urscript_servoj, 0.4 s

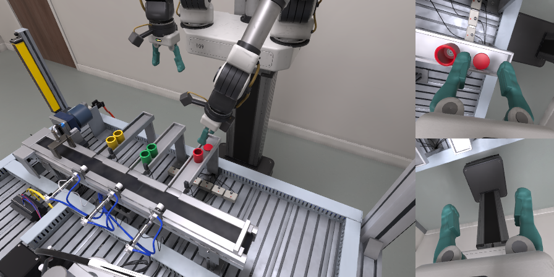R joints -15 10 1 119 0 52 16, 394 -82 1144, 0 0 -100, 0 -100 0, 72. L joints 13 43 21 102 10 36 -97, 479 86 1011, 0 -34 -94, -100 0 0, 35. Torso joints 796. Camera 907 331 1468, -63 -36 -69, -47 88 -3
servoj([-0.2694, 0.1679, 0.0153, 2.0742, -0.0034, 0.8997, 0.2865]) # right
rq_move(0) # right
servoj([0.2329, 0.7581, 0.3583, 1.7848, 0.1832, 0.6234, -1.6908]) # left
rq_move(130) # left
set_torso([0.796])

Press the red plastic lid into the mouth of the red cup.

servoj([-0.2695, 0.1670, 0.0154, 2.0754, -0.0034, 0.8993, 0.2869]) # right
servoj([0.2302, 0.8573, 0.3497, 1.7602, 0.1679, 0.5540, -1.7130]) # left
